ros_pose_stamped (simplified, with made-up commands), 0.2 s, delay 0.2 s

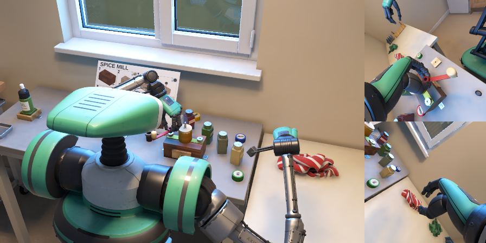R 430 -420 251, 41 -20 -89, 89 29 35, 33, tips 15 23 124, 24 71 125, 6 71 125, -10 40 66, -21 39 60. L 529 26 177, 0 1 -100, 28 96 1, 11, tips 16 -33 124, 24 -57 124, 6 -61 126, -10 -43 56, -22 -42 51. Base. Camera -641 -399 1064, 79 25 -57, 30 -95 0
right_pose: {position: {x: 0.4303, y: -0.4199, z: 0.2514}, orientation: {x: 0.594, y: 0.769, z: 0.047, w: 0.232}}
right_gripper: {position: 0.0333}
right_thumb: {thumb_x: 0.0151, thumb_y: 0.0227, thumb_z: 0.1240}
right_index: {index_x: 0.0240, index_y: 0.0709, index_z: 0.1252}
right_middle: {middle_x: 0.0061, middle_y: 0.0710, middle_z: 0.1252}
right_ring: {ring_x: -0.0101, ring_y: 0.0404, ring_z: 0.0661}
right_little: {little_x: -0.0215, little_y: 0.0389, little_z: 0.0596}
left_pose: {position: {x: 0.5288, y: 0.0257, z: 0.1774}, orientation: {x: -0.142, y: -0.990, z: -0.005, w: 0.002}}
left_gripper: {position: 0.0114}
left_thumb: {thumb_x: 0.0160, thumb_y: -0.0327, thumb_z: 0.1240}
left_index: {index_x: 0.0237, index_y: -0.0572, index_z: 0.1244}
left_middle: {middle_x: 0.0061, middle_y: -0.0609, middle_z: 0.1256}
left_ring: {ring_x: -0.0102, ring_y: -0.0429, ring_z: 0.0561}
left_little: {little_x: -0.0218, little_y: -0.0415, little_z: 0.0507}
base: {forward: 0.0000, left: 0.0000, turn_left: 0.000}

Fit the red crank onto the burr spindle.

right_pose: {position: {x: 0.4301, y: -0.4198, z: 0.2515}, orientation: {x: 0.594, y: 0.768, z: 0.047, w: 0.232}}
right_gripper: {position: 0.0335}
right_thumb: {thumb_x: 0.0152, thumb_y: 0.0228, thumb_z: 0.1240}
right_index: {index_x: 0.0240, index_y: 0.0716, index_z: 0.1252}
right_middle: {middle_x: 0.0062, middle_y: 0.0709, middle_z: 0.1251}
right_ring: {ring_x: -0.0101, ring_y: 0.0404, ring_z: 0.0662}
right_little: {little_x: -0.0212, little_y: 0.0388, little_z: 0.0597}
left_pose: {position: {x: 0.5551, y: 0.0095, z: 0.1963}, orientation: {x: 0.102, y: -0.995, z: -0.004, w: 0.000}}
left_gripper: {position: 0.0000}
left_thumb: {thumb_x: 0.0139, thumb_y: -0.0494, thumb_z: 0.1181}
left_index: {index_x: 0.0227, index_y: -0.0532, index_z: 0.1234}
left_middle: {middle_x: 0.0053, middle_y: -0.0479, middle_z: 0.1196}
left_ring: {ring_x: -0.0106, ring_y: -0.0424, ring_z: 0.0558}
left_little: {little_x: -0.0214, little_y: -0.0415, little_z: 0.0506}
